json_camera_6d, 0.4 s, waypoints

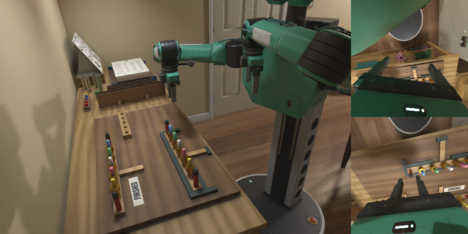R -14 -86 1066, 7 87 49, 28 45 -85, 36. L 295 -125 944, 8 86 50, -5 51 -86, 110. Base. Camera 678, -8 -86 -50
{"right": {"position": [-0.014, -0.086, 1.066], "rotation": [0.957, -0.195, 0.213, 0.281, 0.453, -0.846], "gripper": 0.036}, "left": {"position": [0.295, -0.125, 0.944], "rotation": [0.995, -0.044, -0.090, -0.055, 0.508, -0.860], "gripper": 0.110}, "base": [0.000, 0.000, 0.000]}

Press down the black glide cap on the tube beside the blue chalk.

{"right": {"position": [0.044, -0.127, 1.065], "rotation": [0.881, -0.285, 0.378, 0.469, 0.408, -0.783], "gripper": 0.105}, "left": {"position": [0.295, -0.125, 0.945], "rotation": [0.995, -0.043, -0.089, -0.055, 0.509, -0.859], "gripper": 0.110}, "base": [0.000, 0.000, 0.000]}
